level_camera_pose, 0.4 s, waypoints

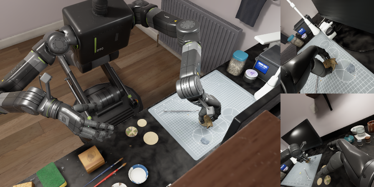R -118 589 433, 86 37 35, 41 -10 -91, 96, tips 15 -12 123, 21 106 124, 4 106 125, -13 107 122, -28 104 102. L 268 746 531, 2 100 -10, -92 -2 -40, 30, tips 15 -24 124, 24 -69 125, 6 -69 125, -10 -41 57, -21 -41 51. Camera 794, 0 74 67, 100 0 0
R470647358586537535541490409096t500500500i500500500m500500500r500500500l500500500 L567686383502600490408498460030t500500500i500500500m500500500r500500500l500500500

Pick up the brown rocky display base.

R479656361572555542556490417096 L555686384498600491401497488015t501488497i500506498m500507498r499497498
